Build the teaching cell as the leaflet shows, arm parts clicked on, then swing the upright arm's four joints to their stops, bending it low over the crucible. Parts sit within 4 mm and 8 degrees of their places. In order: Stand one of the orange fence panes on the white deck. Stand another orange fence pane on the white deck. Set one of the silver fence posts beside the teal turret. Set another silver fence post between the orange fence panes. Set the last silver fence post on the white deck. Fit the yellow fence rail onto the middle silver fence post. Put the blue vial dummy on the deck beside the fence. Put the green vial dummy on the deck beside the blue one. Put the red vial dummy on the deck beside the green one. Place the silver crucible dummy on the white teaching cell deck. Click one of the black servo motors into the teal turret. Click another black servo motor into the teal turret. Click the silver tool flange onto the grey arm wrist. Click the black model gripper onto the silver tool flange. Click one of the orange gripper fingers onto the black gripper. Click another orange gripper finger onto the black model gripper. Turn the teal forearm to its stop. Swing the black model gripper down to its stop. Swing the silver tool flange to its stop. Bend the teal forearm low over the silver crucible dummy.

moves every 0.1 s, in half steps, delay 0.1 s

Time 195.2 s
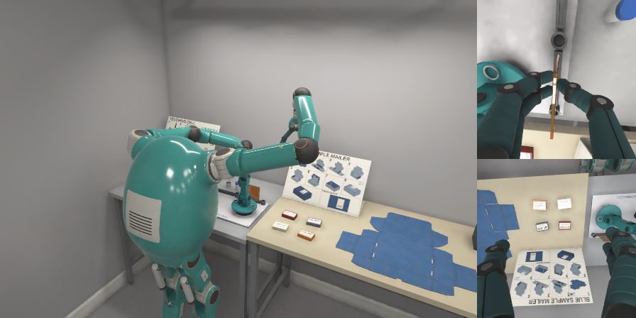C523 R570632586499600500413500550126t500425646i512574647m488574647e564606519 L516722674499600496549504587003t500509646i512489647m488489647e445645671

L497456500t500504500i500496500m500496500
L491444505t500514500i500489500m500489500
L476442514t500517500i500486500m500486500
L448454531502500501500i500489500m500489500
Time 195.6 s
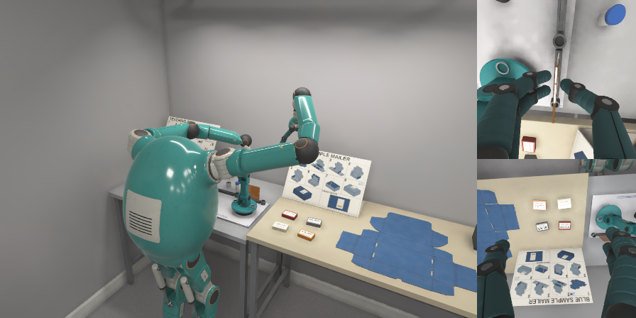C523 R570632586499600500413500550126t500425646i512574647m488574647e564606519 L514711676499600496549504587023t500520646i512480647m488480647e441638674

L420472547
L404486555
L403494556
L404498555502502501500e409482536
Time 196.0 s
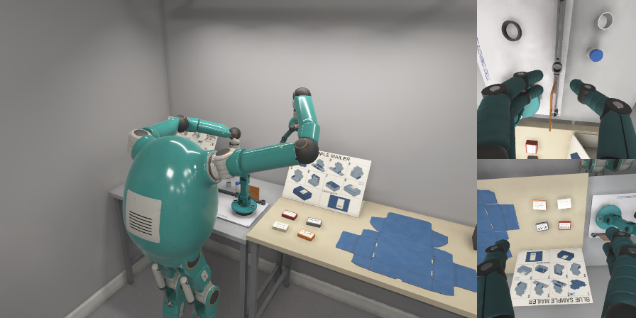C523 R570632586499600500413499550126t500425646i512574647m488574647e564606519 L497707685499600497548504587036t500527645i512474647m488474647e428634683

L404500555e412482528
L407498555
L404498555
L404498555
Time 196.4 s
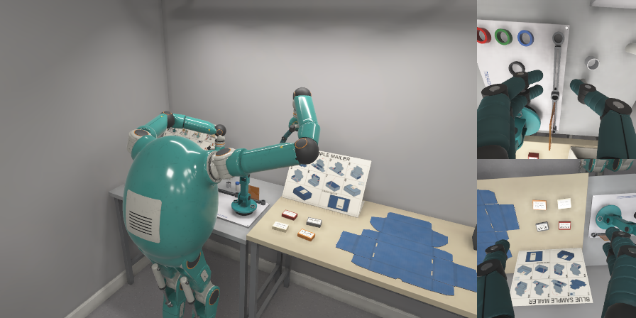C523 R570632586499600500413499550126t500425646i512574647m488574647e564606519 L474707698499600497549503587037t500528645i512474647m488474647e403630690

L404498555502500501500
L404498555
L404500555
L406500556
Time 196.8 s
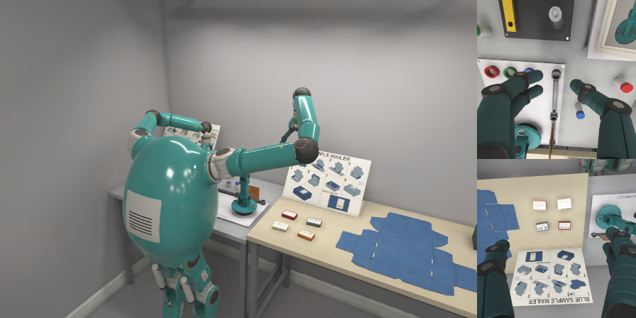C523 R570632586499600500413499550126t500425646i512574647m488574647e564606519 L453706710498600498549503587037t500528645i512474647m488474647e385629690

L406498556503500500500
L406498556e434486487
L404498555
L406498556
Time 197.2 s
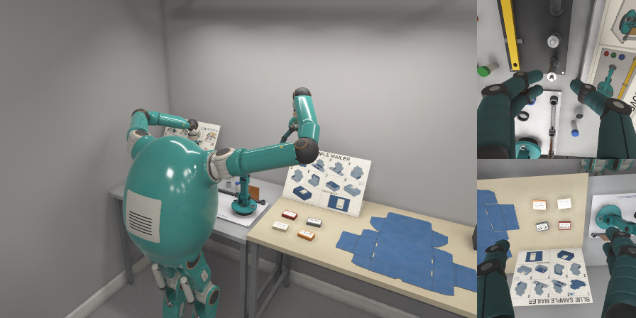C523 R570632586499600500413500550126t500425646i512574647m488574647e564607519 L432706721498600499549502587037t500528645i512474647m488474647e370627688

L406498556
L406500556502500501500
L404500555
L404498555503502500500
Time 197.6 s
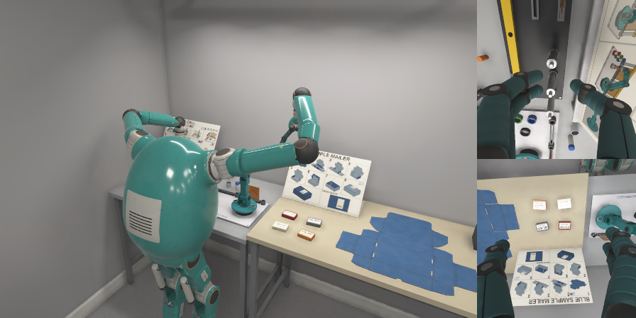C523 R570632586499600500413500550126t500425646i512574647m488574647e564607519 L411706733498600499549502587037t500528645i512474647m488474647e361627684

L406498556
L406500556
L407500555
L412504551
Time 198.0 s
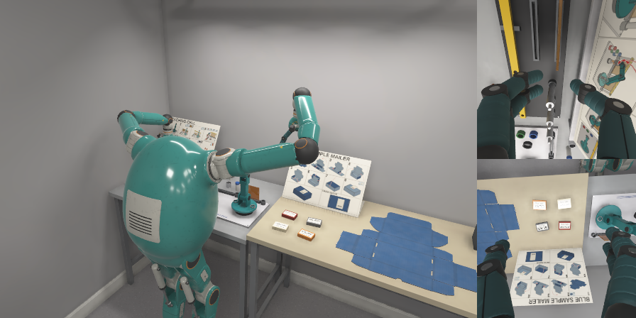C523 R570632586499600500413500550126t500425646i512574647m488574647e564607519 L390705745498600500550501587037t500528645i512474647m488474647e356628682

L422508546503500500500e502508501
L440518535
L458522525
L477532513
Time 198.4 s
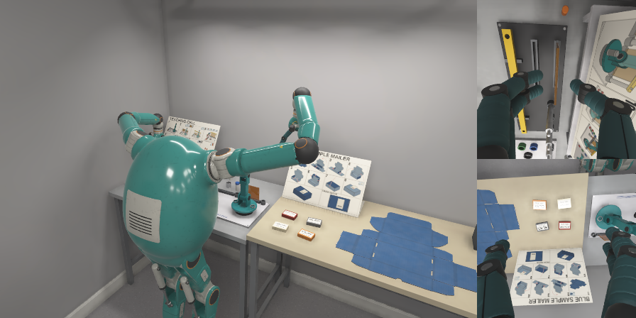C523 R570632586499600500413500550126t500425646i512574647m488574647e564606519 L376708752498600501550500587037t500528645i512474647m488474647e357631683

L489528507
L498518503
hold
hold
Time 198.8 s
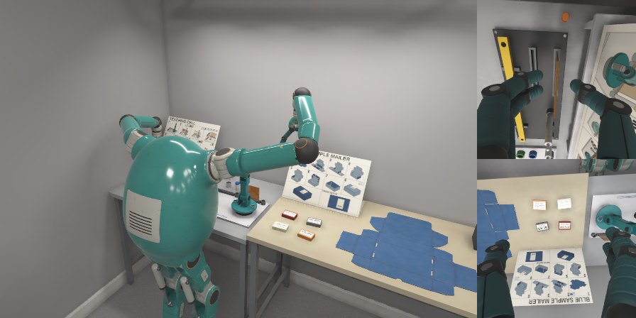C523 R570632586499600500413500550126t500425646i512574647m488574647e564606519 L375712753498600501550500587037t500528645i512474647m488474647e358634683

hold
L500514500t500495500i500505500m500506500
L500528500502500501500
L500538500t500495500i500505500
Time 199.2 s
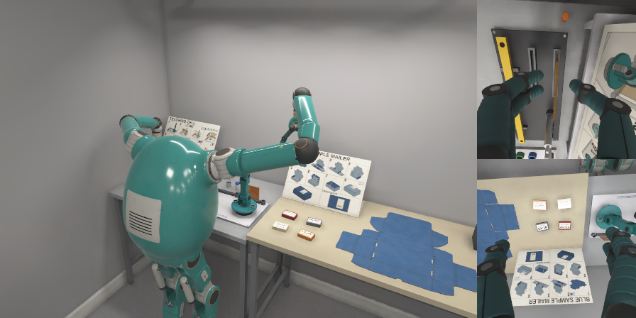C523 R570632586499600500413500550126t500425646i512574647m488574647e564606519 L375714753498600501550500587033t500525645i512476647m488476647e358634683

L500540500t500495500i500505500m500506500
L500534500t500495500i500505500m500505500
L500524500t500495500i500505500m500506500
L500512500t500495500i500505500m500506500
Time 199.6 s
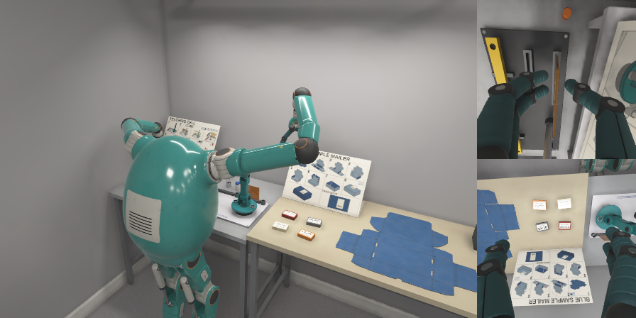C523 R570632586499600500413500550126t500425646i512574647m488574647e564606519 L375722753497600502550500586019t500519645i512482647m488483647e360639684

Lt500495500i500505500m500506500
Lt500495500i500505500m500506500
Lt500495500i500505500m500506500
Lt500495500i500505500m500506500
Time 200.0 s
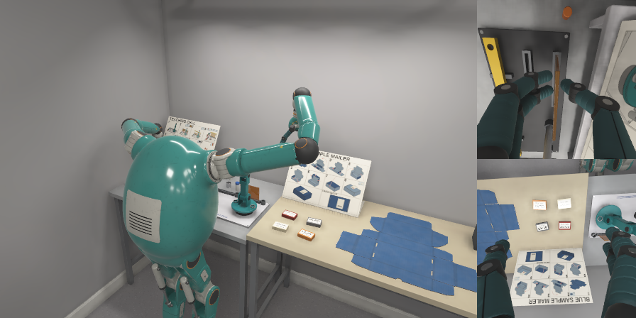C523 R570632586499600500413500550126t500425646i512574647m488574647e564606519 L375723753497600502550500586007t500513645i512488647m488490647e360639684

Lt500495500i500505500m500506500
L500496500t500499500i500506500m500501499
L500480500t500499500i500503500m500503499
L500460500t500490496i500506497m500509496
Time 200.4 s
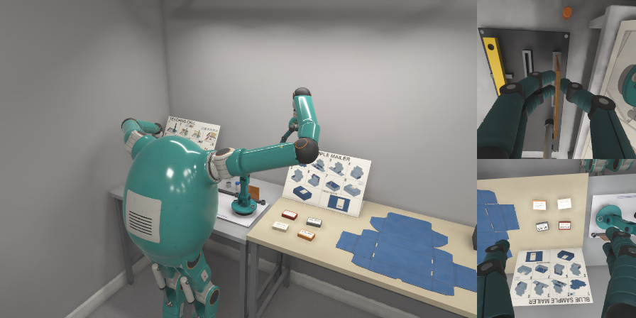C523 R570632586499600500413500550126t500425646i512574647m488574647e564606519 L375722753497600502550500586003t500511646i512492647m488492648e360639684

L508442496t500481490i500511493m500515493
L516430489498500499500t500475486i500516491m500519491
L536422480t500477487
L550418471m500519490
